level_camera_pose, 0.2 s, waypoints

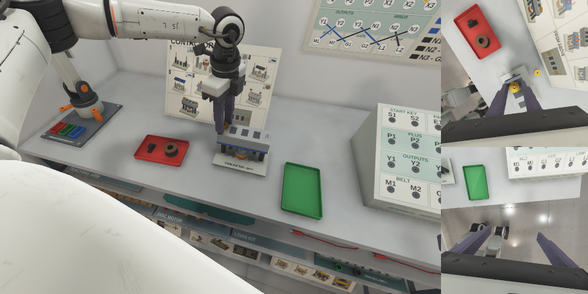R 370 278 35, 0 100 0, 87 0 -49, 128. L 11 390 427, 0 100 0, 56 0 83, 37. Base. Head 29 49. Camera 532, 0 76 65, 100 0 0
R592569259500600500587500451128 L503597357500600500556500583037 B500500500 E500500

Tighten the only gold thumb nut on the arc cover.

L503597357500600500516500599000 B500500501
